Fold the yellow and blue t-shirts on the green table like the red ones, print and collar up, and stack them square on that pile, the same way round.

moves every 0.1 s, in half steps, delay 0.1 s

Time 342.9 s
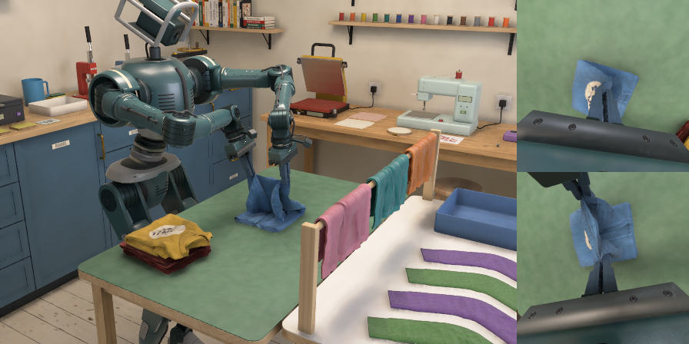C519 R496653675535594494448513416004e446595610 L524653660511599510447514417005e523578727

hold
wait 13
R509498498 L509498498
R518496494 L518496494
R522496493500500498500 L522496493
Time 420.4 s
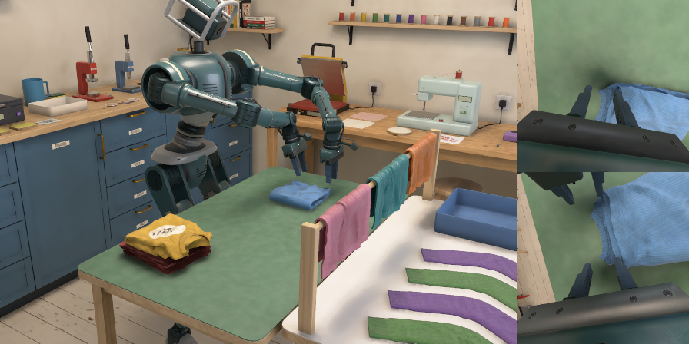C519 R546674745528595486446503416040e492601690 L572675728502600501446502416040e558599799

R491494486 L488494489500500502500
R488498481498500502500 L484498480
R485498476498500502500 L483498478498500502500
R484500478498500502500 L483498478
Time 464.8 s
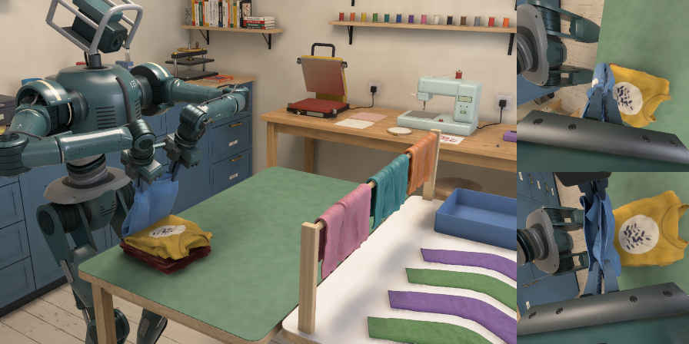C519 R421636598483584551577544454006e364591536 L438636621464590526573544448006e484588677

R529510482505498505500 L529510482505500505500e494500488
R529512480505498505500 L529512480503498507500
R529516480505498505500 L529518480503498507500
R529526480503496507500 L528526484505500505500
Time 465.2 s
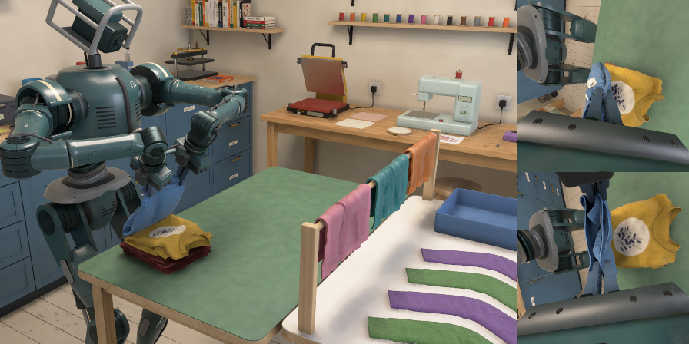C519 R428639594478581554576549456006e370592537 L445639616459587528571550450006e482589675

R529530480505496507500 L528532484505500505500
R526532483505498505500 L526534483505500505500
R522532484505500505500 L523534487505498505500
R520534486503498505500 L519534488505500505500
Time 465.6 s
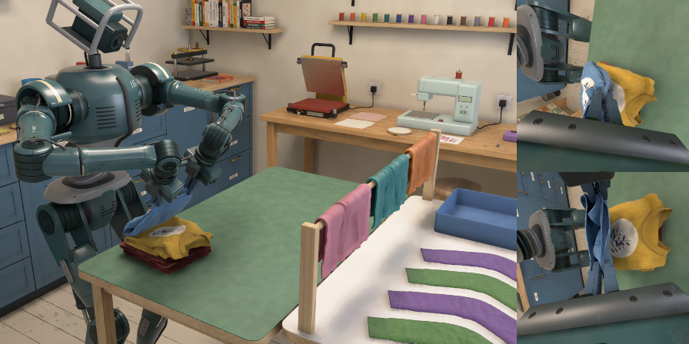C519 R433644591474579556574553459006e376596540 L450645613456584531569554452006e480593671

R517532487503498505500 L517534489503500505500
R514530491503498505500 L514530491503500505500
R512530492505500505500 L512528492503500505500
R509526496503500505500 L508526494503500503500
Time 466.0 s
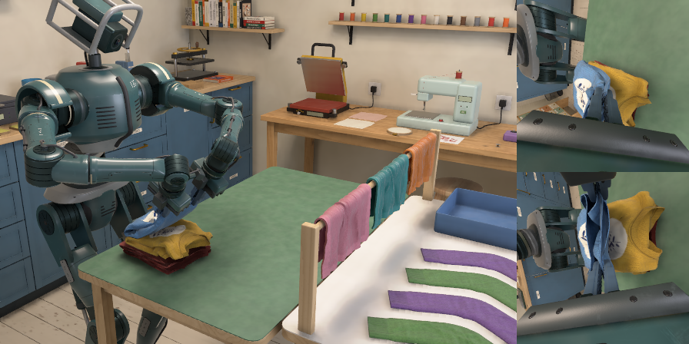C519 R437651588471576557573557461006e380600542 L453651611452581534566558453006e477598667

R505520495 L507522495502500502500
R502512498502500500500
R500504500502500500500
R500500500
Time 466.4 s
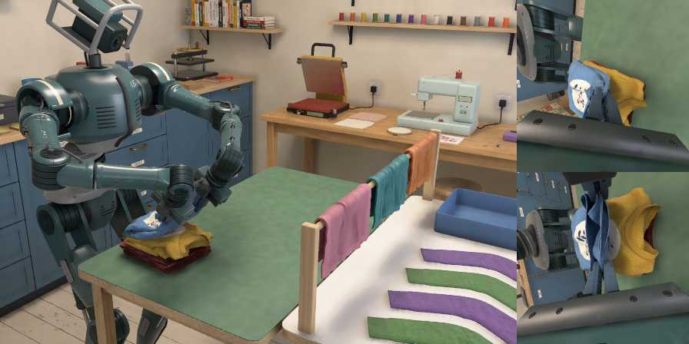C519 R438655588469575559571559462006e381601543 L454655610451580534565560454006e476599666

L500500500
hold
L500500500502500500500
hold
hold
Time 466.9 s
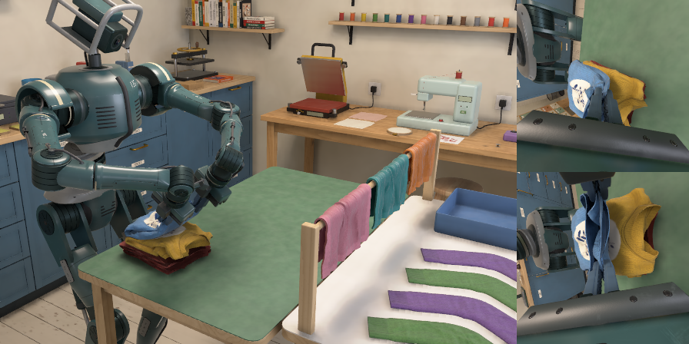C519 R438655588469575559571559462006e381601543 L454655610451580535565560454006e476599665

hold
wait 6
R502506498502500502500 L502508498
R507514495 L507514495502500502500
R510522494502500502500 L510522494
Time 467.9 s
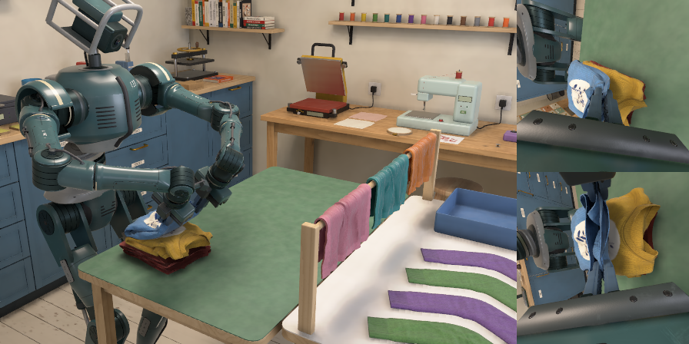C519 R438656587469574559571560462006e382602544 L455656610450579535565561454006e475600665

R507524495503500503500 L510526494502502502500
R507528495503500505500 L507528495503502503500
R507530495 L507528495503502505500
R507530495503500503500 L507530495
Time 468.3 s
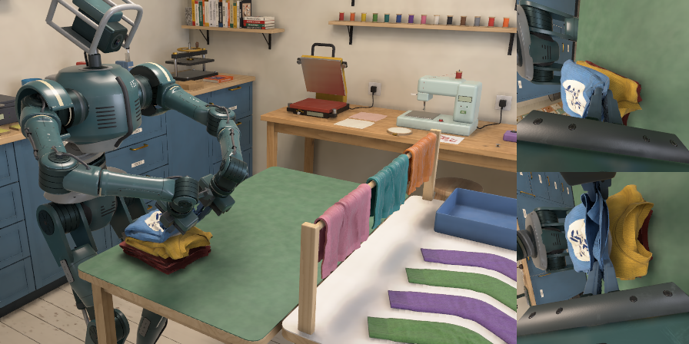C519 R440663586467573560569562463006e385605546 L457663609448577537562564455006e471603661

R505528497503500503500 L507528495503500503500
R502524498503500505500 L505522497503500503500
R502518498 L502518498
R500510498 L502512500
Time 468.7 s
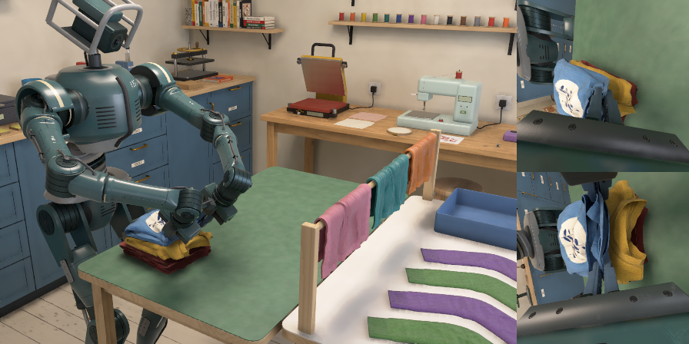C519 R441667586466571562568564464006e387607548 L458667608447576538561565456006e467606657

hold
hold
hold
hold
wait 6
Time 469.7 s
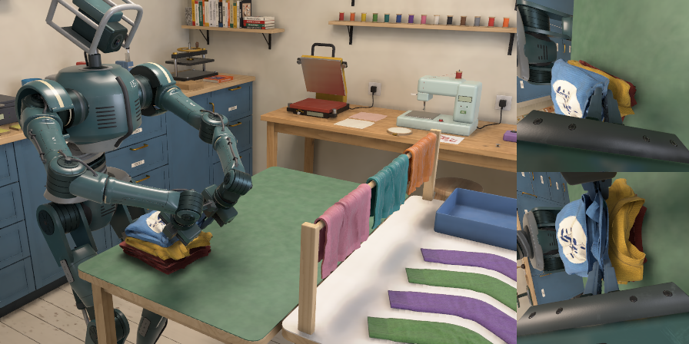C519 R441667586466571562568564464006e387608548 L458667608447576538561565456006e467606657

R502500498500500500518 L502500498500500500518
R505500497498500498500 L505500497
R507500497 L507500495498502498500
R507500495498500498500 L507500495497500495500
R507500495497500497500 L505500495
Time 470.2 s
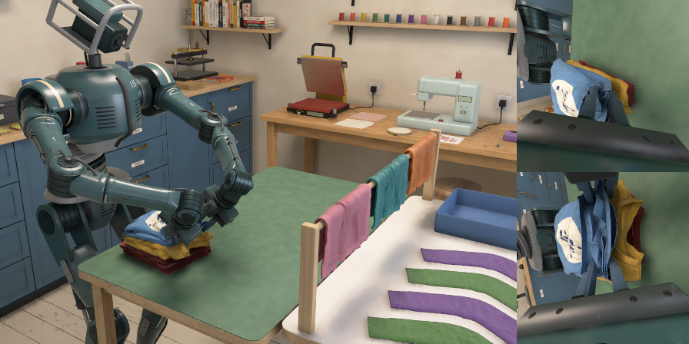C519 R442667585466571561569563464024e388607548 L459667607448577538562564455024e466606656

R507500495497502497500 L507500495498500498500
R505500497498502498500 L507500495498500498500
R505500495498500498500 L505500497498500498500
R505500497498500498500 L502500498498500498500
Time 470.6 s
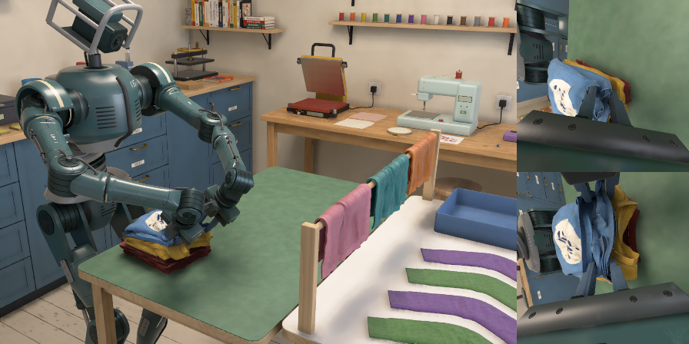C519 R443667584468573560569561462024e388607548 L460667606450578537563562454024e466605656

R502500500
hold
hold
hold
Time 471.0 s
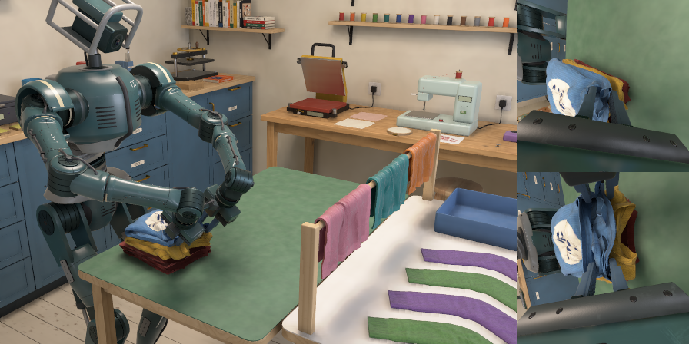C519 R444667584469574560570560462024e388607548 L461667606450579536564561454024e466605656

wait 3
R502502498498500498500e498492498 L502502498498500498500
R505502495495502495500 L505502497495500495500
R508502494494502492500 L510502494494500492500
R510502494492502490500 L512502494492500490500e515486507
R512502492492502488500 L512502492492500488500
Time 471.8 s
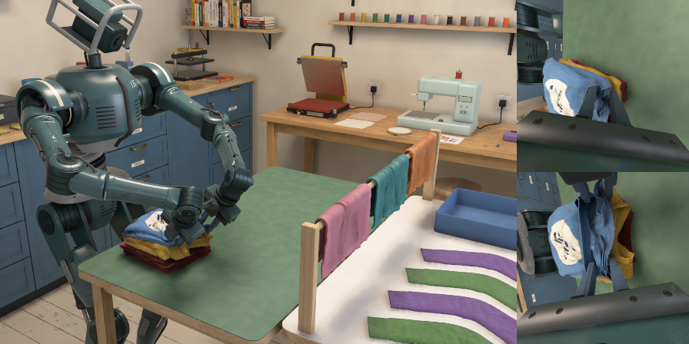C519 R445668583473577558572556459024e387605547 L462668606454582534566557452024e468604658

R514502491491502488500 L512502491491500488500
R514504491491502488500 L515502489491500488500
R515502489491502488500 L515500489491500488500
R517500489490502490500 L517500489491500488500
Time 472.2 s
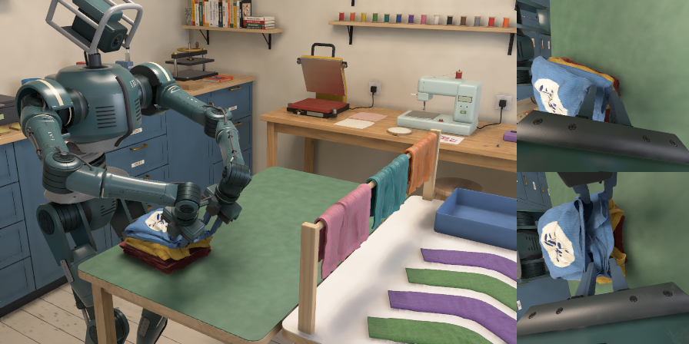C519 R448668581481583553576547455024e385604546 L465668604461588528571548448024e471601660

R517500489492504490500 L517500489492500488500
R517500489492502490500 L517500489492500490500
R515500487492502490500 L517500489492500490500
R517500489494502490500 L517500489494500490500
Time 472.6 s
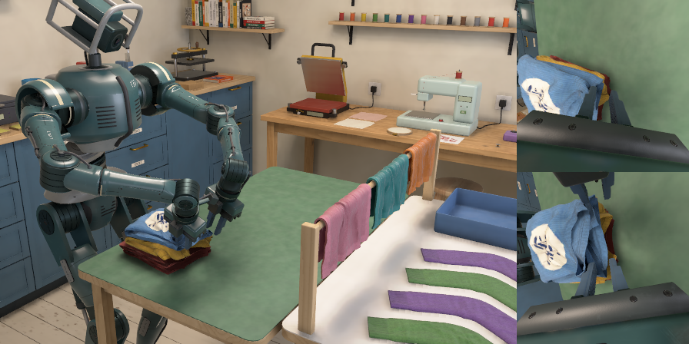C519 R451668579488587548579538451024e385603545 L468668601469592523575539446024e472600661

R514500491494502492500 L517500489494500492500
R512500492495502493500 L512500491495500493500
R510500492495502495500 L512500494495500495500
hold
